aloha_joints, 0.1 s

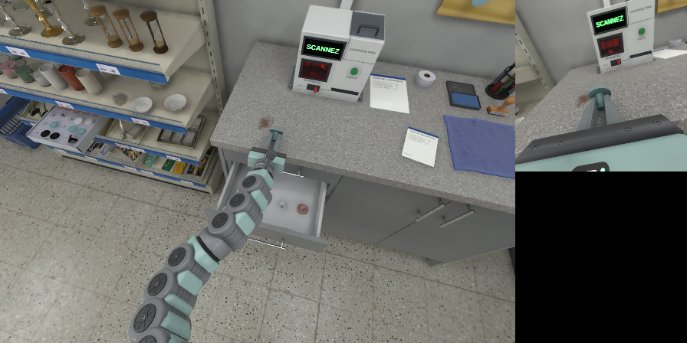R joints -25 -1 -28 26 0 -13 -59, 565 477 941, 69 68 -24, 70 -71 -1, 17. Torso joints 292. Base. Head 60 60. Camera 253 58 1603, 25 43 -87, 87 -50 0
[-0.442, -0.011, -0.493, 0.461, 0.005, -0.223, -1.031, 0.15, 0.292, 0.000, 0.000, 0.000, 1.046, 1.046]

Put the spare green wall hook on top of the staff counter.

[-0.431, -0.011, -0.474, 0.452, 0.040, -0.214, -1.029, 0.00, 0.292, 0.000, 0.000, 0.000, 1.047, 1.046]
